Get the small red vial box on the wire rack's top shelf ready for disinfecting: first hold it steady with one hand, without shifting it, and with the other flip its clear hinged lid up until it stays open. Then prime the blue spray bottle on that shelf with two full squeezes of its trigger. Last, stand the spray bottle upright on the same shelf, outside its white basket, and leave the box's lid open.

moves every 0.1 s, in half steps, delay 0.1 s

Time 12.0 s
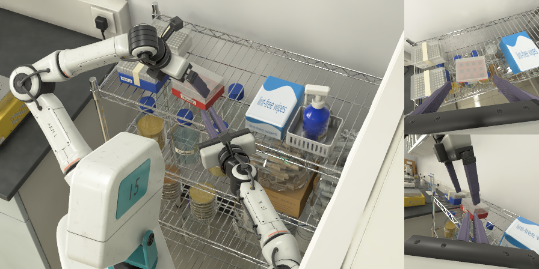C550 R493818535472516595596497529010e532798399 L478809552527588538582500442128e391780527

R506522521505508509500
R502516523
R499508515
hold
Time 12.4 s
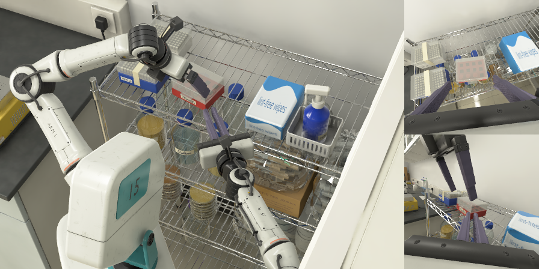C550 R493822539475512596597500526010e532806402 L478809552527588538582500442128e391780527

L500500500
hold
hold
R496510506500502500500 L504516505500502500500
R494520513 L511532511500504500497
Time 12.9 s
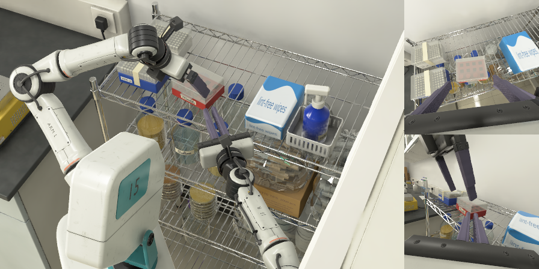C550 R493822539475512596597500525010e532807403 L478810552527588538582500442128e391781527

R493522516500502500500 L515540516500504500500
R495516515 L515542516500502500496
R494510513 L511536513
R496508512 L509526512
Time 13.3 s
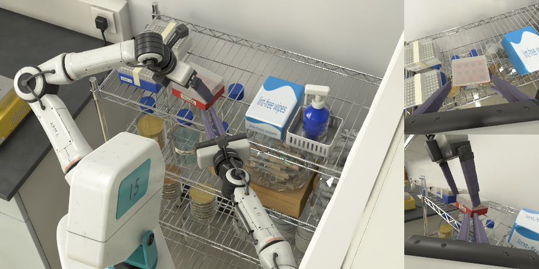C550 R492826543476512596597500524010e530811406 L481819556528588538580500441124e392785531

L503514507
R500502500 L501504502
R500502500
L500500500500500500460
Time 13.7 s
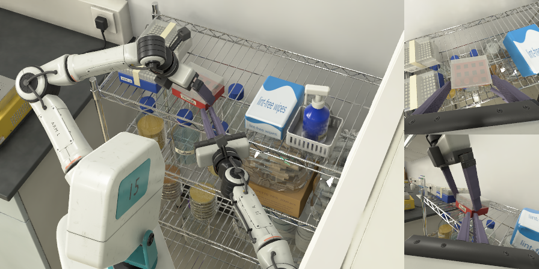C550 R492826544476512596597500524009e530812407 L481821557528588538580500441124e392786532

L500500500500500500460
L500500500500500500460
L500500500500500500460
L500500500500500500490
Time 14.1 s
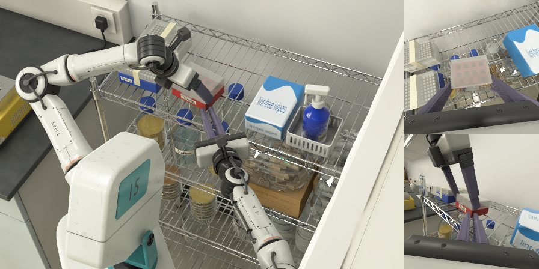C550 R492826543476512596597500524010e530812407 L481821557528588538580500441111e392786532

L500500500500500500490
L500500500500500500490
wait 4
L502500495
L505500490
L503500486
L503500486
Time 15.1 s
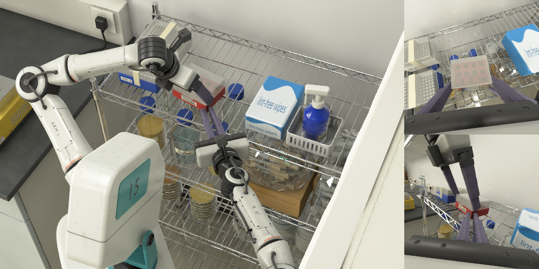C550 R492826543476512596597500524010e530812407 L482821555528588538581500441111e392786531

R499504503 L506500489499502498500
R498506505 L508500488497504497500
R495508508500500500497 L513502484496506495500
R494508511 L517502476493510494500
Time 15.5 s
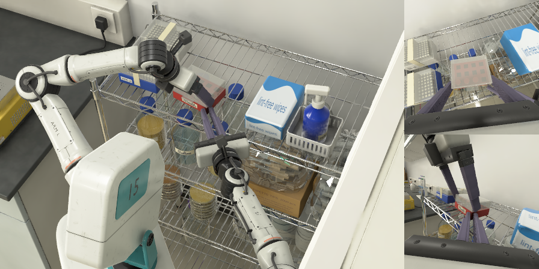C550 R492826543476511597597500524010e530814407 L482821554528588539581500441111e392785531

R490510513497500499500 L520502473487512494500
R488512513 L521498470481512496500
R484516515 L518494474479512502500
R484518515496496500495 L518490474475512503500
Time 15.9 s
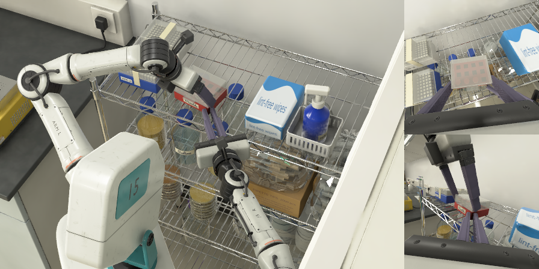C550 R492826543478510597597500522009e530815406 L483820553526590536580501441111e395783531

R484520515 L518492476474512504500
R485522517 L518492476474512504500
L517492478474510504500
L516492481472510505500
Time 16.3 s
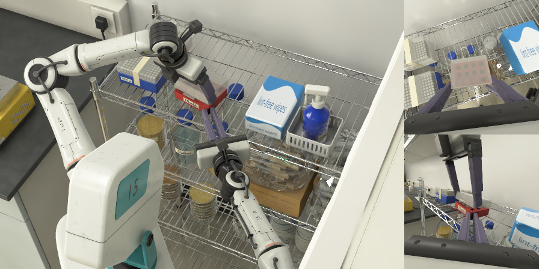C550 R492826543477508597597500523009e530817406 L484817554519594528580502440111e399778531

R486520514 L513492489471508507500
R487516511 L509490495471504509500
R488514509 L507488497472502511500
R488510507493498498503 L504488499475502512500
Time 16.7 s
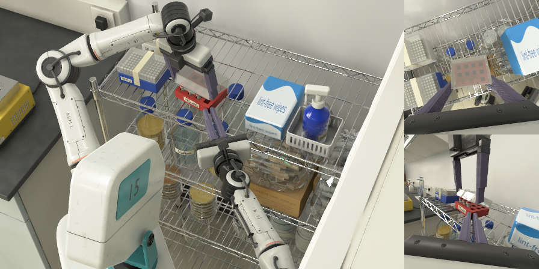C550 R493826543477510597597500523005e530815406 L484814555508599512580501440111e410771530

R490508506 L502490499478502511500
R489506504 L501492497483502507500
L502496495488504502500
hold
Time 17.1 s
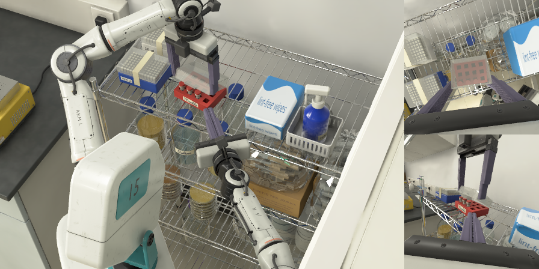C550 R492826543477511597597500523009e530813407 L485813556501600503580500440111e416769530

hold
hold
hold
hold
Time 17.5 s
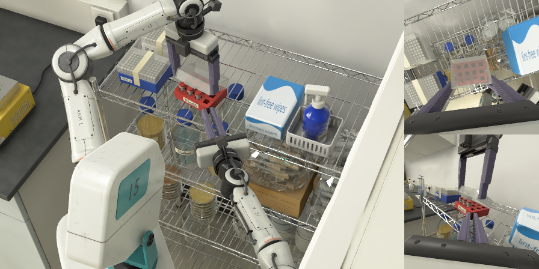C550 R492826543477511597597500523009e530813407 L485813556501600502580500440111e416769530

hold
Re498512505
hold
Re498512501
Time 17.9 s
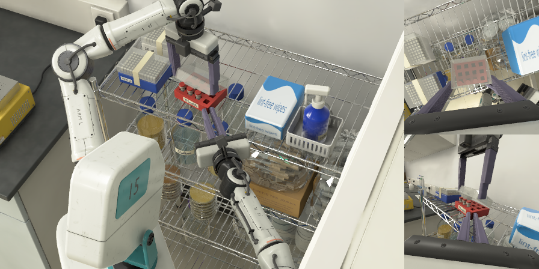C550 R492826543477512597597500523009e530815407 L485813556501600502580500440111e416768531

hold
R494506502e499514503
R499502498e501508497
R502496493e505490492
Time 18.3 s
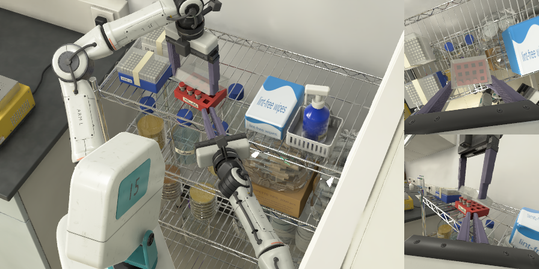C550 R492826543477512597597500523009e530818406 L485813556501600502580500439111e416769530

R502480493e504472494 L501500497497500499500
R503466497e500458496
R500468500
R498474507
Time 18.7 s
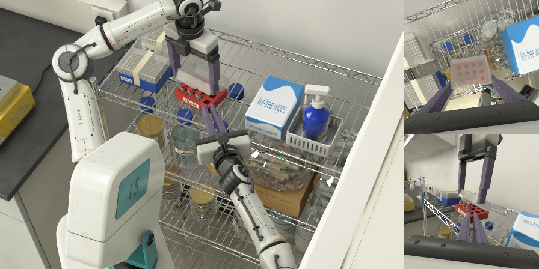C550 R492821542476512596597500524009e531811405 L485813555502600501579499439111e417769530

R496486517 L500500500
R495500519 L500500500500500500509
R496508512
R500514504
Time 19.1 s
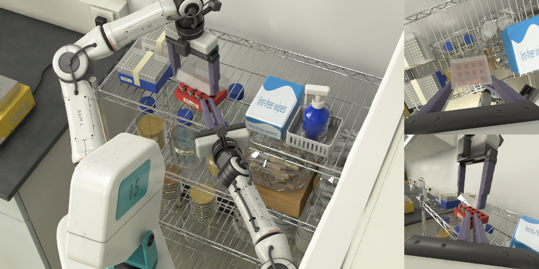C550 R491820545476513596597500524009e528808408 L485813555502600501579499439111e417769530

R501516502
R500520500
hold
R503520501 L501498504
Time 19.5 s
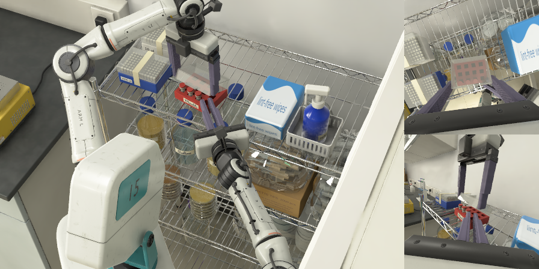C550 R491820545476510596597500524009e528811408 L485813555501600502579500439112e417769530

L508488514
L516478526502500499500
L522472534
L527474541503500497500
